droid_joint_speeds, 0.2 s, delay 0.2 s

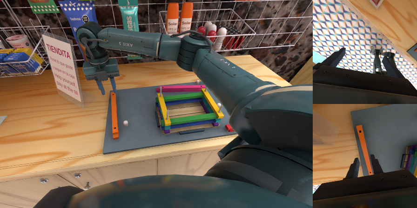R joints 86 23 -81 74 -95 96 69, 551 -119 125, 0 0 -100, -33 -94 0, 34. L joints -18 127 27 86 125 -96 13, 420 419 337, 0 0 -100, 0 -100 0, 110. Torso joints 398. Base. Head -34 46. Camera 97 -45 474, 58 -39 -71, -56 -83 0

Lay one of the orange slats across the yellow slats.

[-0.32, -0.02, -0.14, -0.05, -0.21, -0.35, -0.03, 0.69, 0.01, 0.00, 0.00, 0.00, 0.00, 0.00, 0.00, 0.00, 0.000, 0.000, 0.000, 0.00, 0.00, 0.00]
